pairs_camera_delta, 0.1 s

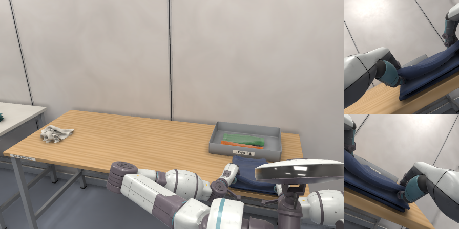R 540 354 1525, 19 30 93, 19 -94 27, 6, tips 22 45 153, 30 71 154, 6 72 154. L 339 325 1594, 39 31 86, -25 94 -23, 0, tips 20 -42 155, 30 -63 155, 6 -62 154. Base. Camera 1799, -2 -92 -40

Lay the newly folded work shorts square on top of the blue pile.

R: position x=+0 y=-2 z=-1 rotation rx=-0.1 ry=-0.1 rz=+0.0 grip=-6 thumb thumb_x=+0 thumb_y=+3 thumb_z=-1 index index_x=+0 index_y=-1 index_z=-1 middle middle_x=+1 middle_y=+0 middle_z=+0 | L: grip=+1 thumb thumb_x=+3 thumb_y=-28 thumb_z=-9 index index_x=-1 index_y=+13 index_z=-6 middle middle_x=+0 middle_y=+6 middle_z=-3 | base forward=+0 left=+0 turn_left=+0.0
